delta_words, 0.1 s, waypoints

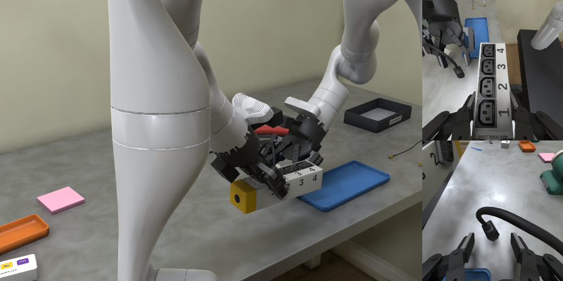R 145 492 930, -56 70 -43, -61 0 79, 63. L 105 421 772, 53 79 32, 53 0 -85, 50. Camera 546, 0 40 92, 100 0 0

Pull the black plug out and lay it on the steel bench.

R right 35 up 35 away 34 tipaway 0 L right 31 down 1 away 33 tipaway 0 close 10
